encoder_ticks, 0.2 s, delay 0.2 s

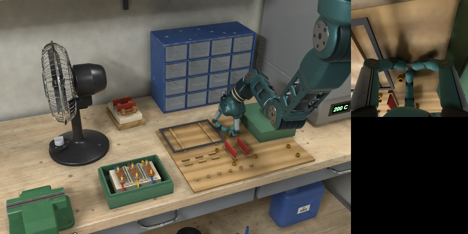R joints 47 25 67 37 -77 110, 448 -294 8, 0 0 -100, -94 -34 0, 14, tips 0 -16 136, 13 8 136, -13 7 136. Torso joints 824. Base. Camera -69 836 833, 48 -70 -53, -82 -57 2
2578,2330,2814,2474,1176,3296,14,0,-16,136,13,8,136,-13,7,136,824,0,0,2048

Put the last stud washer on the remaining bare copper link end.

2577,2327,2845,2470,1154,3314,0,0,-12,133,8,5,132,-8,4,132,824,0,0,2048
